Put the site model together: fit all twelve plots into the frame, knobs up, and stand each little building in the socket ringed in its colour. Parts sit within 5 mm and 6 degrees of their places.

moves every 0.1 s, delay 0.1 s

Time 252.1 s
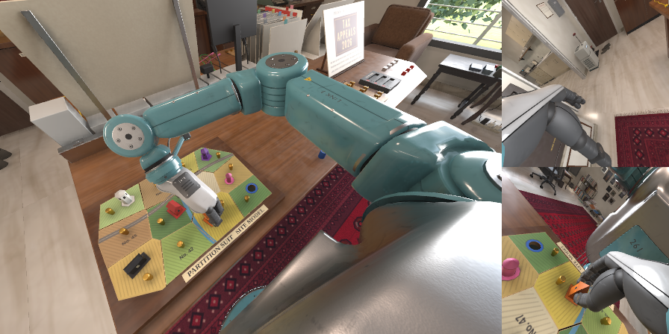C551 R474595290502600498580497441015t514531624i524560626m507562626e513540333 L403532137500600500598500480096t515512623i521394624m504394625e458545114 E461552

R500507500
R500506500
R500504500
hold
hold
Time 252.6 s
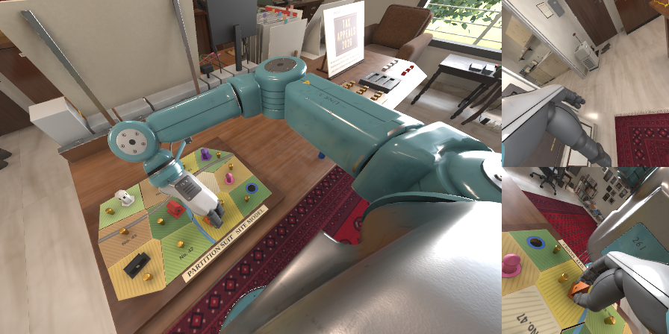C551 R474598290503600498580497441015t514531624i524560626m507562626e513541333 L403532137500600500598500480096t515512623i521394624m504394625e459545114 E461552

Rt502512497i499493498m499494498
Rt501504499i500497499m500498499
Rt500499500i500501500m500501500
Rt500499500m500501500
Rt500499500i500502500m500502500
Rt500498500i500502500m500502500
Rt500495500i500507500m500505500
Rt500494500i500507500m500505500
Rt501496500
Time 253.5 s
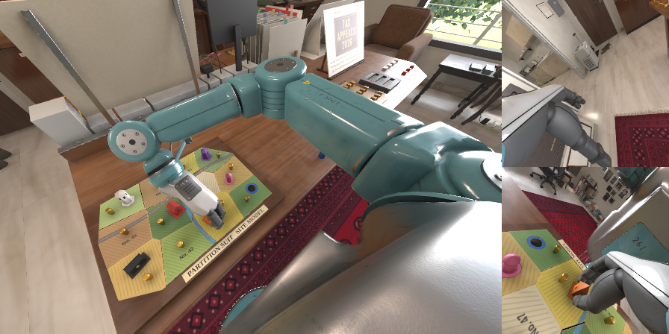C551 R474598290502600498580497441026t514526625i524567626m507567626e513541333 L403532137500600500598500480096t515512623i521394624m504394625e459545114 E461552

hold
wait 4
R500498500
R500490500
R502480501500501500500
R511473508500504500500e516483508
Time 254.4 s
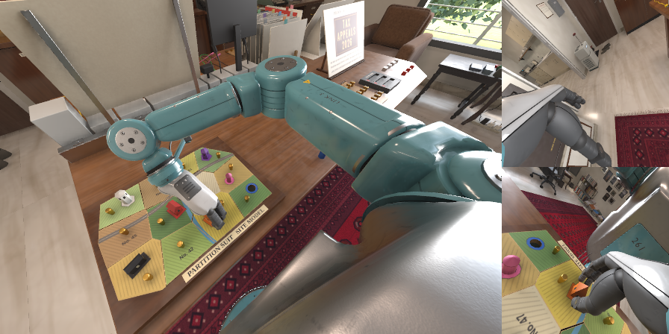C551 R474596290502600498580497441031t515524625i524570626m507570626e513541333 L403532137500600500598500480096t515512623i521394624m504394625e459545114 E461552

R523472516500508500500e532481514
R536482524500513500500e549489518
R545494530500516500500e564497518
R548499533500519500500e571500513
R548500532500521499500e570501505
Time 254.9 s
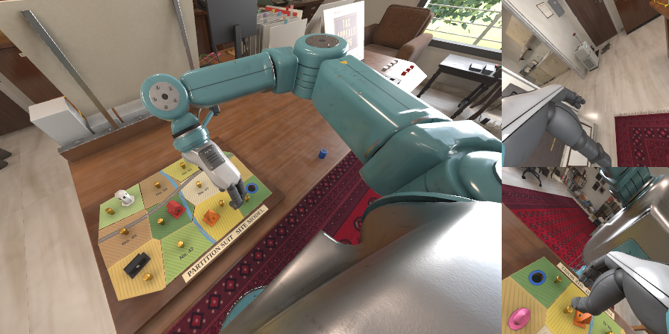C551 R488586300501600498568498427031t515524625i524570626m507570626e533534340 L403532136500600500598500480096t515512623i521394624m504394625e459545114 E461552

R547500531500522499500e570501498
R546501530501523499500e568502491
R545501530501523499500e564503486
R544500530501523500500e559502481
R544500530501524500500
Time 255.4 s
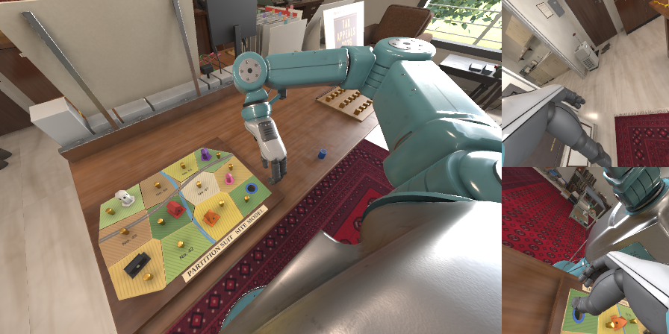C551 R513586317500600498533498406031t515524625i524570626m507570626e571535339 L403533137500600500598500480096t515512623i521394624m504394625e458545114 E461552

R545499530501524499500
R546500530500523499500
R545500531501522500500
R546500532501521499500
R547502532501520499500
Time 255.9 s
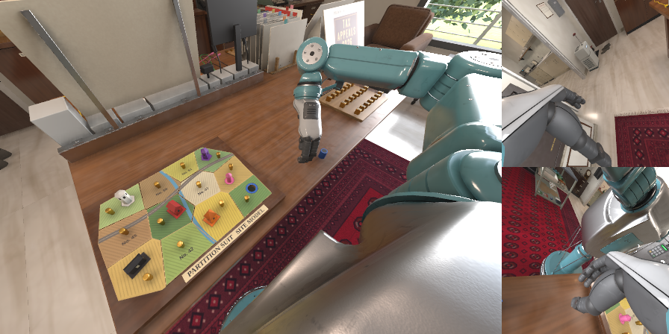C551 R537586334499600499490499401031t515524625i524570626m507570626e597537325 L403532136500600500598500480096t515512623i521394624m504394625e458545114 E461552

R545507531501518499500
R541513528501515499500
R528517519501510499500
R513518509501506499500
R503512503
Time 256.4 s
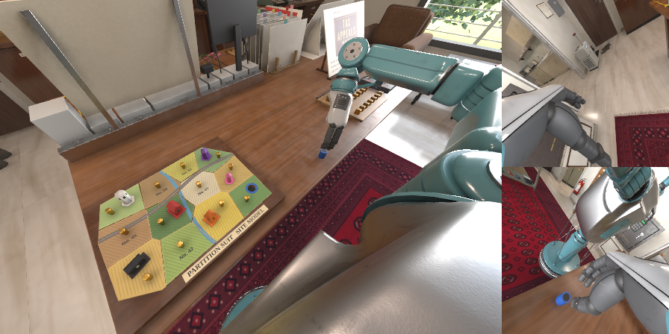C551 R559590349499600500460499408031t515524625i524570626m507570626e605538317 L403532136500600500598500480096t515512623i521394624m504394625e458545114 E461552

hold
R500501500500500500500
hold
R500501500
R499508500
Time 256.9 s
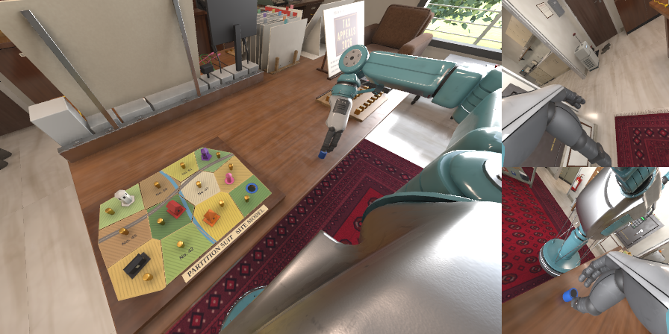C551 R560594349500600500458500409031t515524625i524570626m507570626e606538316 L403532136500600500598500480096t515512623i521394624m504394625e458545114 E461552

R499515500
R500519500500499500500
R500518500
R500511499
hold
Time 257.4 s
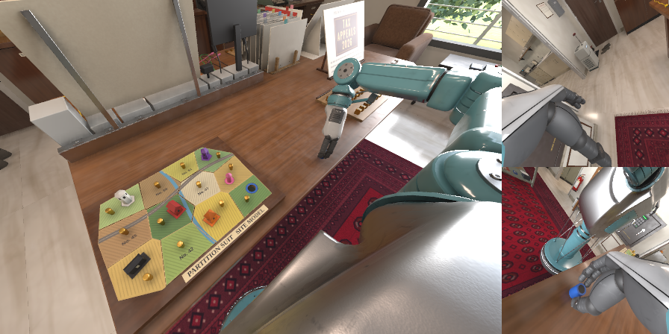C551 R560602349500600500459500409031t515524625i524570626m507570626e605539317 L403532136500600500598500480096t515512623i521394624m504394625e458545114 E461552

R500500500
hold
Rt500505500i500495500m500496500
Rt500507500i500493500m500494500
Ri500493500m500494500
Rt500505499i500492499m500494499
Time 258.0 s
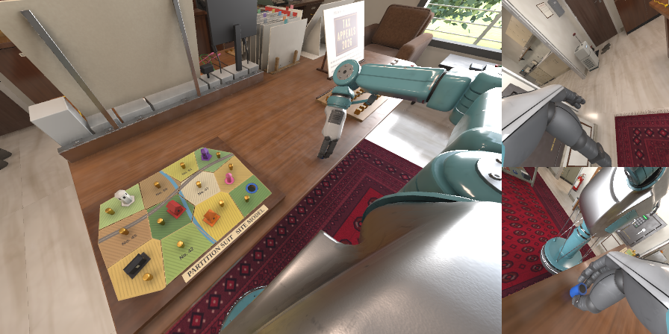C551 R560602349500600500459500409022t515529625i524565626m507565626e605539317 L403532136500600500598500480096t515512623i521394624m504394625e458545114 E461552

Rt500504500i500492499m500494499
Rt500499500i499498500m500494500
Rt501506498i499497499m500498499
Rt501513496i498495498m499497498
R500499500
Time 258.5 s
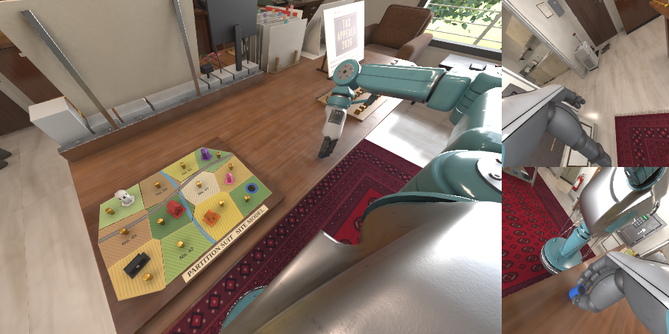C551 R559602349500600500459500409016t515529624i524560626m507560626e605539317 L403532136500600500598500480096t515512623i521394624m504394625e458545114 E461552

R500490500i499494498m500496498
R498478499500499500500
R492465495500495500500t501510497
R483459491500489500500
R470466483499483500500t501511497
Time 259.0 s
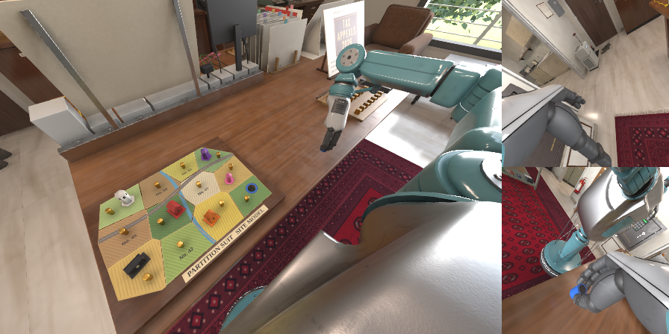C551 R557591348500600500464500407015t515530624i524560626m507561625e605538317 L403532136500600500598500480096t515512623i521394624m504394625e458545114 E461552

R460478477499479500500t502513497i499493498m499495498
R455489474499476500500t502514496i498492497m499494497e476495524
R454495473499474500500t502515496
R454498474499474500500
R455501474499474501500
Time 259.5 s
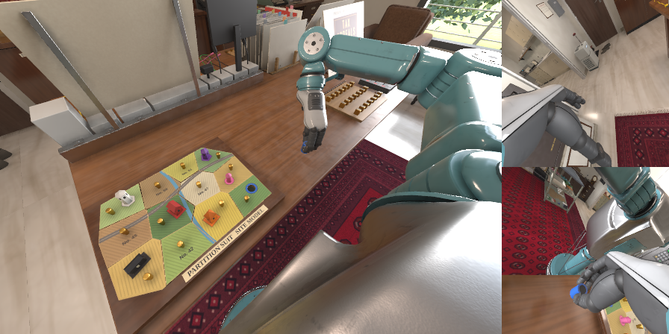C551 R535582335501600500506500400015t515531624i524560626m506560625e594536327 L403533137500600500598500480096t515512623i521394624m504394625e458545114 E461552

R455501474499473501500e454496525
R455500473499474500500e448492523
R453500473499475500500
R453502473499476500500
R457511475499479500500
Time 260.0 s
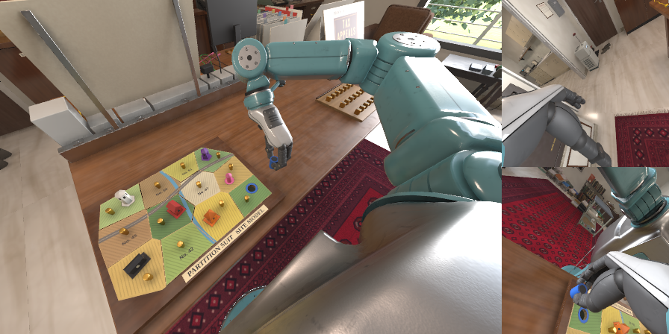C551 R511582320501600499552498414015t515531624i524561626m506561625e567534340 L403532137500600500598500480096t515512623i521394624m504394625e458545114 E461552

R464521479499484500500
R479526488500491501500e470509501
R492523496500496501500
R499514500
R501505500
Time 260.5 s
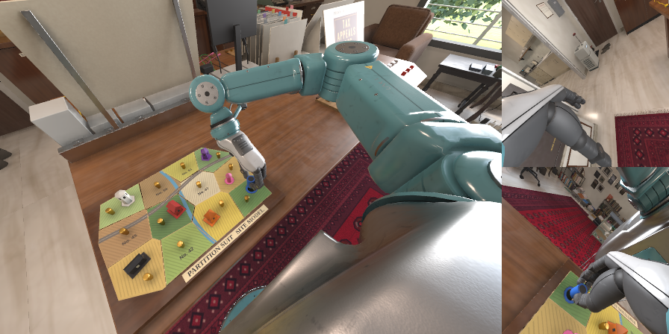C551 R498593313502600498568497427015t515531624i524561626m506561625e546537342 L403532137500600500598500480096t515512623i521394624m504394625e458545114 E461552

hold
hold
R500500500
R500502499502501500500
R501504498503501500500
R501504498503501500500
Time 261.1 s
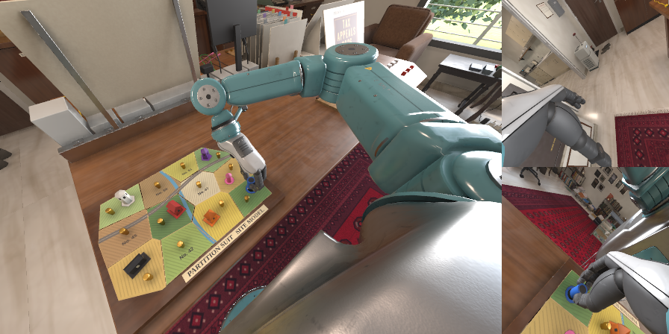C551 R499594313502600500568499426015t515531624i524561626m506561625e546538342 L403532137500600500598500480096t515512623i521394624m504394625e458545114 E461552

R501504500
R500503500t501515495
R500503500
R500502500
R500502500
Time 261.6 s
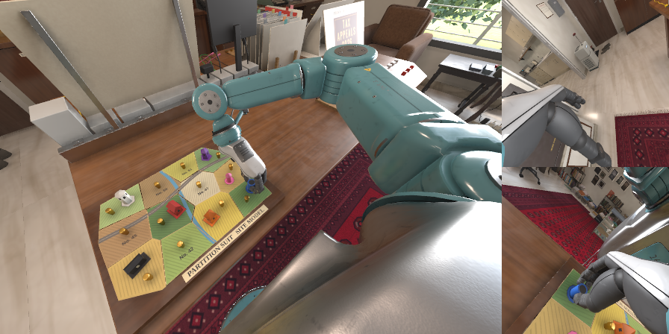C551 R499596313502600502567500426015t515531624i524561626m506561625e546539342 L403532137500600500598500480096t515512623i521394624m504394625e458545114 E461552

R500503500
R500505500
R500505500
R500505500
R500504500
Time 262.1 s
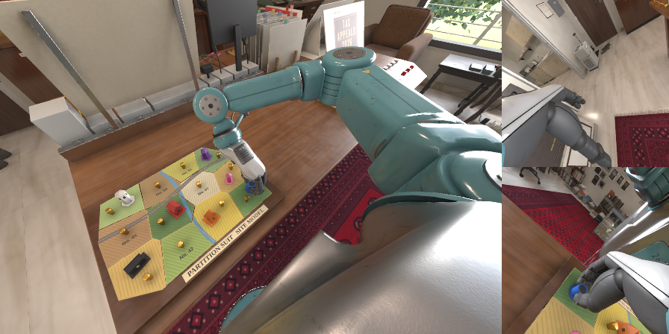C551 R499598313502600502567500426015t515531624i524561626m506561625e546540342 L403532137500600500598500480096t515512623i521394624m504394625e458545114 E461552

hold
hold
hold
Rt500509498i499495499m500496499
Rt500501500i500499500m500499500
Rt500499500i500501500m500501500
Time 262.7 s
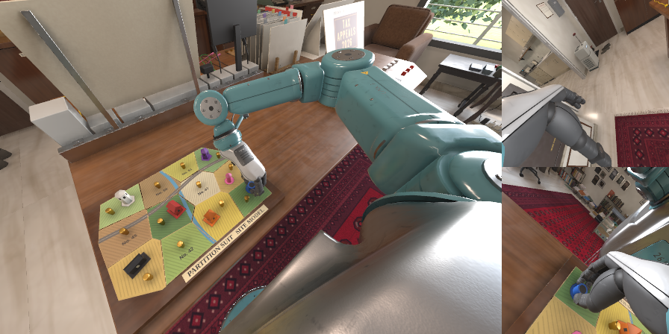C551 R499599313502600502567500426015t514531624i524561626m506561625e546540342 L403532137500600500598500480096t515512623i521394624m504394625e458545114 E461552

Rt500499500i500502500m500502500
Rt500499500i500502500m500502500
Rt500498500i500503500m500503500
Rt501494500i500507500m500506500
Rt501495500m500506500
hold
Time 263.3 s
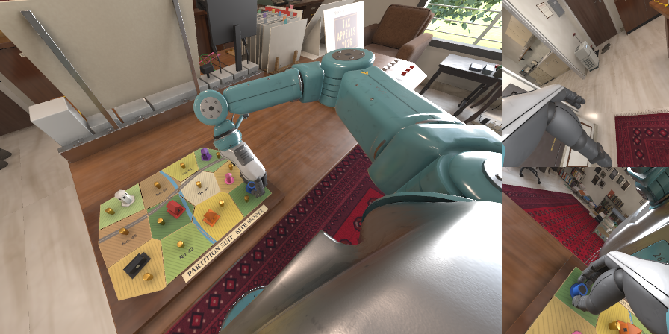C551 R499599313502600502567501426027t515525624i524568626m506567625e546540342 L403532137500600500598500480096t515512623i521394624m504394625e458545114 E461552

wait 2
Rm501500500
hold
R500499500
R500496500
R500488501500502500500
R499477502500506500500
